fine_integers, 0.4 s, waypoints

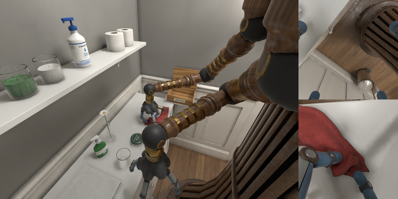R 562 -247 12, 0 0 -100, 71 70 0, 39, tips 0 -30 179, 139 0 163, 0 29 179, -140 0 163. L 329 217 144, 0 0 -100, 0 -100 0, 195, tips 0 110 179, 110 0 179, 0 -110 179, -110 0 179. Base. Camera 212 499 789, 35 -74 -58, -91 -42 -1
56167,-24672,1220,-12124,-28969,70,3913,0,-3018,17914,13917,1,16293,-10,2855,17862,-13968,3,16312,32915,21706,14356,-31397,3,32,19540,0,10972,17885,10982,0,17879,-1,-10982,17880,-10982,0,17879,0,0,0

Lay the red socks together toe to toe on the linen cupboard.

57100,-24890,4826,-12126,-28966,75,4176,0,-3109,17932,14601,1,15762,-10,3028,17899,-14553,2,15777,32900,21696,14365,-31403,3,22,19540,0,10972,17885,10982,0,17879,-1,-10982,17880,-10984,0,17878,-16,21,1
